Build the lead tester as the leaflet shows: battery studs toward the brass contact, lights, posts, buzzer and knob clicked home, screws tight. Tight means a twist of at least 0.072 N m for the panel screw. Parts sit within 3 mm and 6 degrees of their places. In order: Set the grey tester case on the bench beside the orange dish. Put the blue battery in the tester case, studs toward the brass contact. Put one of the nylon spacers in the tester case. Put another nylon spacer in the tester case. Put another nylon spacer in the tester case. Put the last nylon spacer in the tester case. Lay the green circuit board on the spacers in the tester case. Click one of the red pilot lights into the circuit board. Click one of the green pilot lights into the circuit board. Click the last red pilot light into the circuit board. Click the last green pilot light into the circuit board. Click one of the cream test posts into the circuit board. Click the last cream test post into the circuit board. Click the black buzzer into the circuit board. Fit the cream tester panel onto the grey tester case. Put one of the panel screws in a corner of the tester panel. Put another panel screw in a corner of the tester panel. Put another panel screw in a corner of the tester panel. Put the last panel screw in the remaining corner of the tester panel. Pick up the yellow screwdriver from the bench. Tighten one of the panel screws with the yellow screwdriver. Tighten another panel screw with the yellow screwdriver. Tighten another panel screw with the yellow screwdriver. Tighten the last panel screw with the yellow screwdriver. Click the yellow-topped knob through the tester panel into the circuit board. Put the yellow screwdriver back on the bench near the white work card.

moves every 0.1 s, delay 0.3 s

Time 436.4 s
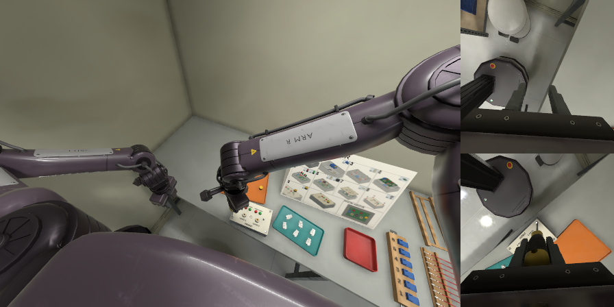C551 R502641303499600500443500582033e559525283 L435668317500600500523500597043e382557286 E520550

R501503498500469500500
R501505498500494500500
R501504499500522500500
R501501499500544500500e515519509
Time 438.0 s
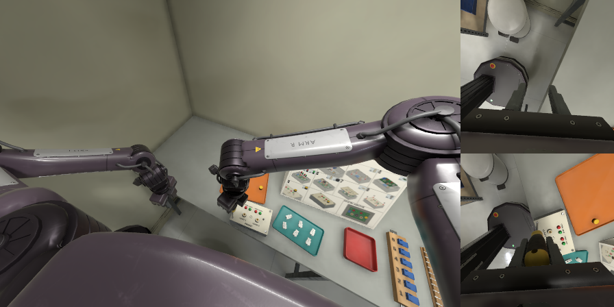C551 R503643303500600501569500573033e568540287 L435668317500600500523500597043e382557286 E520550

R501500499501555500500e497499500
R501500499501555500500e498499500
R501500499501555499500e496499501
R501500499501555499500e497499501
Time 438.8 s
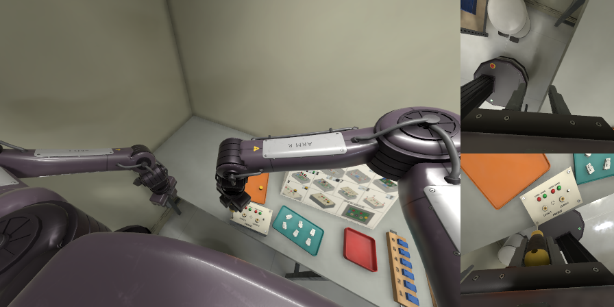C551 R503643303501600500562500422033e568545287 L435668317500600500523500597043e382557286 E520550

R501500498501532499500
hold
hold
R501500499500500500500
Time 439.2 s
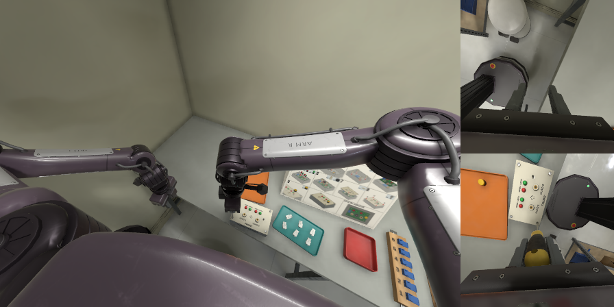C551 R503643303501600500489500401033e568545287 L435668317500600500523500597043e382557286 E520550

R501499499
R501496499e495494500
R501494498500496499500e494483499
R501495498500476499500e491477498
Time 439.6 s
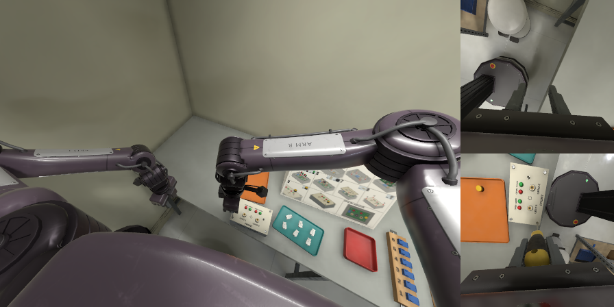C551 R503643303501600499485500401033e568546287 L435668317500600500523500597043e382557286 E520550

R500497498500455500500e493483498
R500498499500446500500
R501499499500445501500
R501499499500445501500
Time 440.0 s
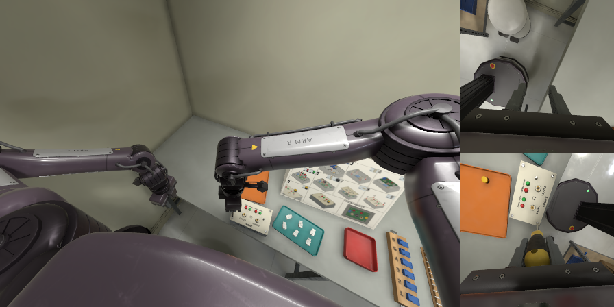C551 R503641303502600500511500401033e566540287 L435668317500600500523500597043e382557286 E520550

R500499499501445500500
R500499498501445500500
R500499498500444500500e489481495
R500499499500444500500
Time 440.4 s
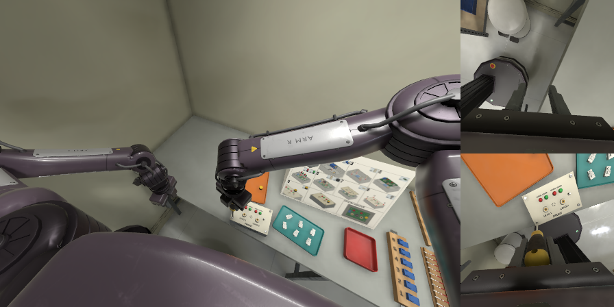C551 R503641303501600501582499443033e564533286 L435668317500600500523500597043e382557286 E520550

R501499499500445500500e492490497
R501499498500445500500e500497499
R501499499500445501500e500498499
R501499499500445500500e499500500
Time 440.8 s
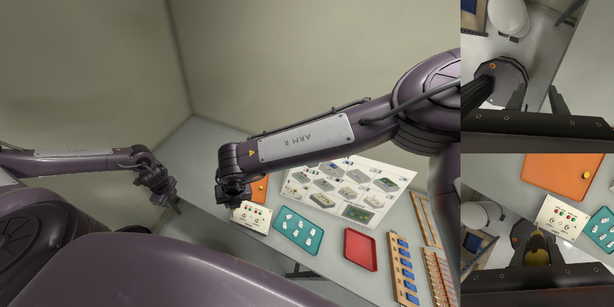C551 R503641303501600502597499525033e559526284 L435668317500600500523500597043e382557286 E520550

R500499498500444500500e501503501
R500499498500444500500e501503501
R501499499500445500500e499502501
R501499499500445500500e499502501
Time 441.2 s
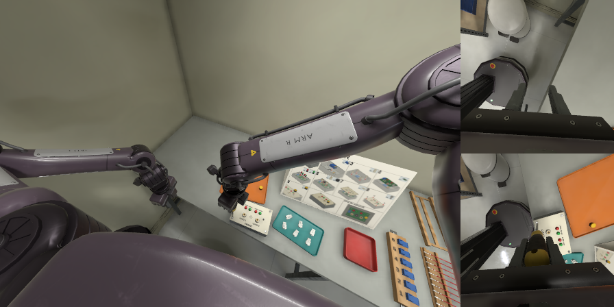C551 R503641303499600501545499589033e559524283 L435668317500600500523500597043e382557286 E520550

R501499498500444500500e499503501
R500499498500444500500e496499500
R500499498500445500500
R501499499500445500500
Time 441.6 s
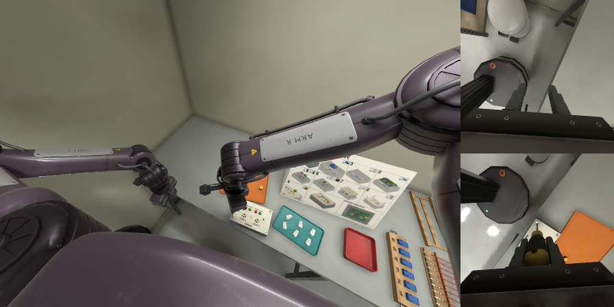C551 R503641303499600500462500593033e560525283 L435668317500600500523500597043e382557286 E520550

R501500499500448500500
R501503498500468500500
R501505498500494500500
R501503499500523500500
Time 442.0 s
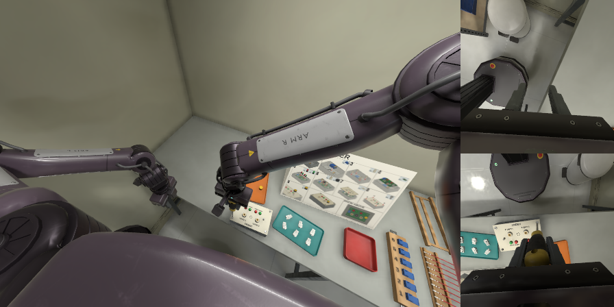C551 R503642303500600499403500524033e554520281 L435668317500600500523500597043e382557286 E520550

R501501499500545500500
R501501499500554500500e523528511
R501500499500555500500
R501500499500555501500
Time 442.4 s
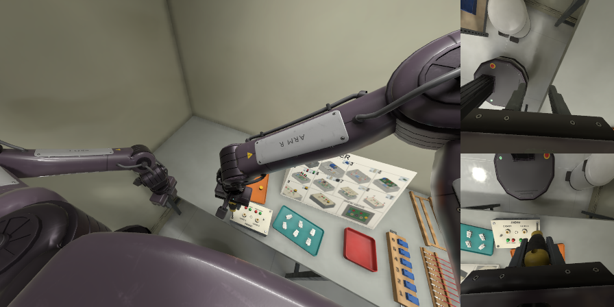C551 R503643303500600499408500539033e554521282 L435668317500600500523500597043e382557286 E520550

R500500499500555501500
R500500499500555500500
R500500499501556500500
R500500499501556501500e507515502
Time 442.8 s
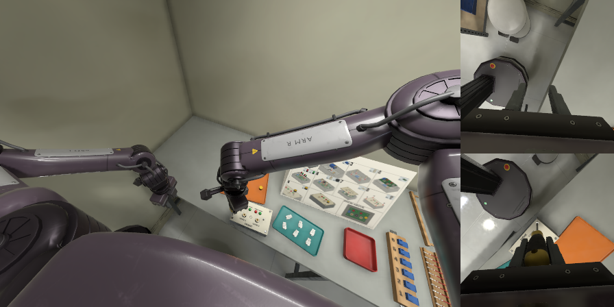C551 R503643303499600500469500595033e563532285 L435668317500600500523500597043e382557286 E520550

R501500499501555501500
R500500500501555500500e502515502
R500500500501556500500
R501500500501556500500e500510501
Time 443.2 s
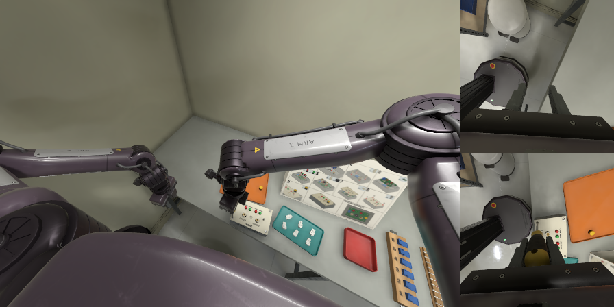C551 R503643303500600501560500580033e568541287 L435668317500600500523500597043e382557286 E520550

R501500500501555500500e500501500
R501500499501555500500e496496500
R501500499501555499500e497500501
R501500499501555499500e496500501
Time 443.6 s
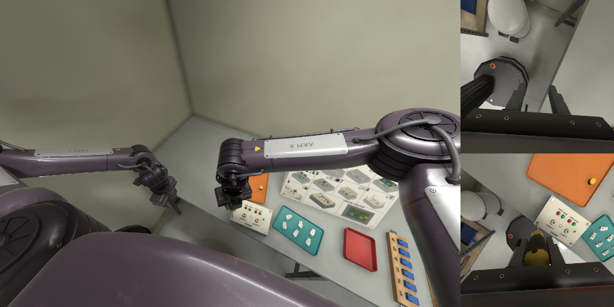C551 R503643303500600501599500517033e569545287 L435668317500600500523500597043e382557286 E520550

R501500499501556499500e497501501
R501500499501556499500e496499501
R502500499501555499500e495497500
R502500499501555499500e498497500
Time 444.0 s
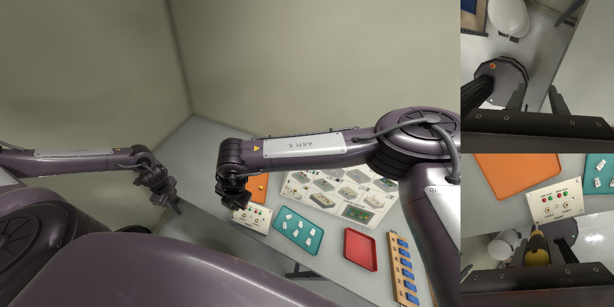C551 R503643303501600500577500437033e568545287 L435668317500600500523500597043e382557286 E520550

R502500498501552499500
R501500499500532499500
hold
hold
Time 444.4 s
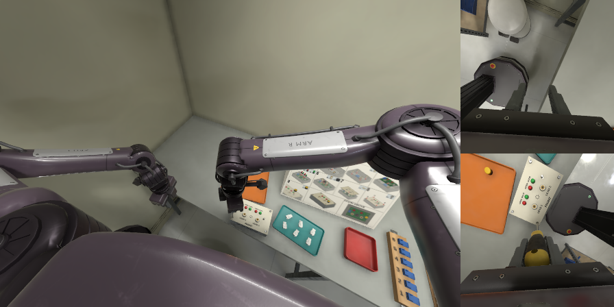C551 R503643303501600500504500400033e568544287 L435668317500600500523500597043e382557286 E520550

hold
R501496498e497492500
R501494498501496500500e494484499
R501495498500476499500e491477498
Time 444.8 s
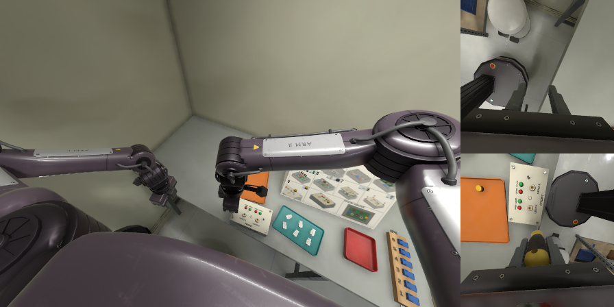C551 R503643303501600499485500401033e568546287 L435668317500600500523500597043e382557286 E520550

R500497498500455500500e491481498
R500498499500446500500
R501499499500445500500
R501499499500445500500
